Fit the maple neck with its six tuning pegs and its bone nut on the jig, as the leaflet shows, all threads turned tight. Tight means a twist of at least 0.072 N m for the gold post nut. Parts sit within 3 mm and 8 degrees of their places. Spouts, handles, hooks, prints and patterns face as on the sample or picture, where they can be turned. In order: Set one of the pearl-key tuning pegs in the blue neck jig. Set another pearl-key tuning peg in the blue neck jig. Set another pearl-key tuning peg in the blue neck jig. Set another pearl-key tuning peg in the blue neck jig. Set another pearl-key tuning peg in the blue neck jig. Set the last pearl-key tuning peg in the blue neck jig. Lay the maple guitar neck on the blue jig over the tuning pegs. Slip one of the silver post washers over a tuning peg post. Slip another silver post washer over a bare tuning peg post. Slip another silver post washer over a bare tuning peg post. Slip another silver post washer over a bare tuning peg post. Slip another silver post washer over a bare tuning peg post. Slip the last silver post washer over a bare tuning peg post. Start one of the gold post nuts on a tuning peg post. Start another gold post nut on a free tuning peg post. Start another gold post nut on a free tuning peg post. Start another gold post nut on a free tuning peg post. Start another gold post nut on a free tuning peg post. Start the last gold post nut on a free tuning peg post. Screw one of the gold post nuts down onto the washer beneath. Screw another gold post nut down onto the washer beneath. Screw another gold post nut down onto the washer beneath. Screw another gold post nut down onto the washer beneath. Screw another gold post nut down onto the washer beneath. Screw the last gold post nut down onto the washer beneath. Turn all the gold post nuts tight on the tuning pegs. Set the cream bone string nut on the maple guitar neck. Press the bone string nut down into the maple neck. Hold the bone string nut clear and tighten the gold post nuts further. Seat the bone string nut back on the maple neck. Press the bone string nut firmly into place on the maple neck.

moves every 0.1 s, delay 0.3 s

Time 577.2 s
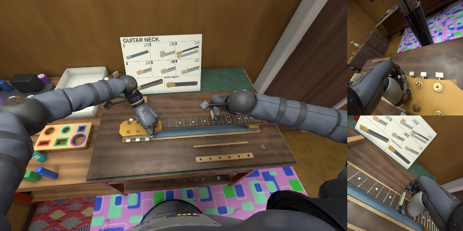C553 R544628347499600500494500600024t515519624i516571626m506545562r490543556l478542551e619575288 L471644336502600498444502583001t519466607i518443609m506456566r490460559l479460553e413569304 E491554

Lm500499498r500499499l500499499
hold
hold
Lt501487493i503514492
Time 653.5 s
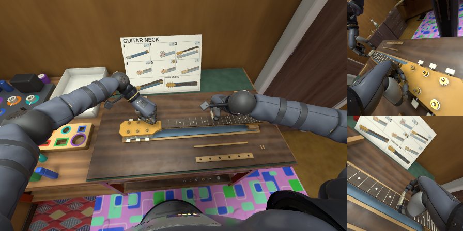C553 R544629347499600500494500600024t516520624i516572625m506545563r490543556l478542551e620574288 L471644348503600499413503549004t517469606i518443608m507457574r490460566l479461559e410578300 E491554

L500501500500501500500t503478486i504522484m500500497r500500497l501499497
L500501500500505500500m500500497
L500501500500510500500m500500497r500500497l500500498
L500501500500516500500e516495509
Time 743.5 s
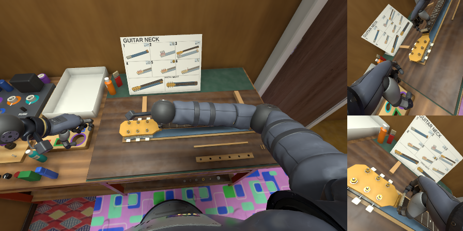C553 R486633343499600500493500600026t515517624i516570625m507545563r490542556l478542551e569592314 L415622318499600500448500415037t515489613i515418613m507456574r490460566l478461560e360554233 E491554

hold
hold
R499505500t501514498i501486496r500501500
R500509501t502515498
R500510501
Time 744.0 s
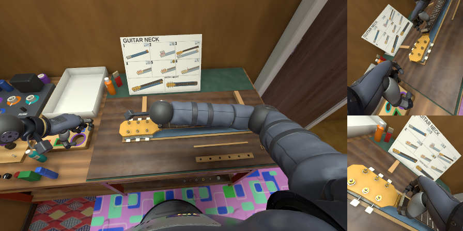C553 R486633343500600500493500600026t515517624i516570625m507545563r490542556l478542551e568592314 L415622318499600500448500415037t515489613i515418613m507456574r490460566l478461560e360554233 E491554

R501508502
R501505501
R501503500t500516498
hold
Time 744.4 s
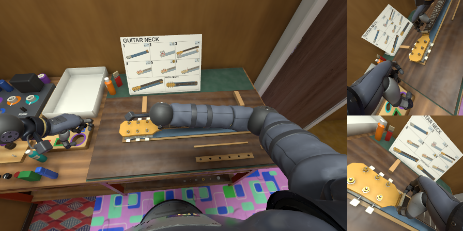C553 R485637343500600500493500600026t516516624i514569625m507545563r490543556l478542551e568593313 L415622318499600500448500415037t515489613i515418613m507456574r490460566l478461560e360554233 E491554

R501501500
R501502500
hold
hold
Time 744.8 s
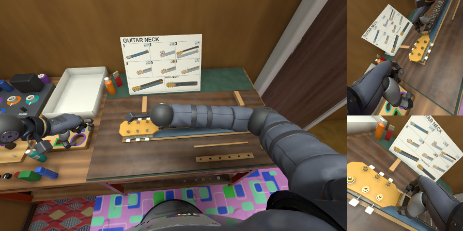C553 R486637343500600500493500600025t515517625i514569625m507545563r490543556l478542551e569594313 L415622318499600500448500415037t515489613i515418613m507456574r490460566l478461560e360554233 E491554

R500503500
hold
R500503500
hold
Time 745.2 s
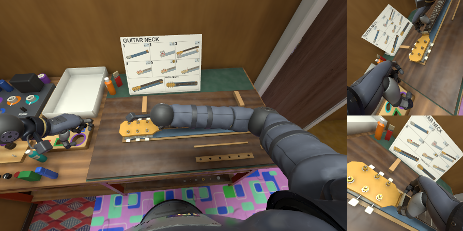C553 R486638343500600500493500600025t515517625i514569625m507545563r490543556l478542551e569594313 L415622318499600500448500415037t515489613i515418613m507456574r490460566l478461560e360554233 E491554

hold
hold
Rt500515497
R500502499
hold
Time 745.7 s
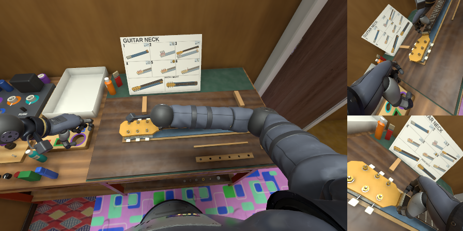C553 R486638343500600500493500600025t515517625i514569625m507545563r490543556l478542551e569594312 L415622318499600500448500415037t515489613i515418613m507456574r490460566l478461560e360554233 E491554

hold
hold
R501502500
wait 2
R500502500
hold
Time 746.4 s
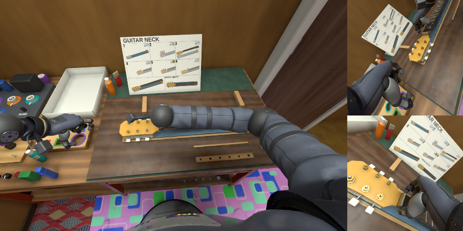C553 R486639343500600500493500600025t515517624i514570625m507545563r490543556l478542551e569594312 L415622318499600500448500415037t515489613i515418613m507456574r490460566l478461560e360554233 E491554

Rt500511499i502489498
Rt500504500i501496500
Rt500499500i500501500
Rt500498500i499502500
Rt500497500i499503500
Rt500496500i500504500
Rt500495500i500509500m500499505r500498504l501499504
Rt501498500i501508500m500499506r500499504l500499503
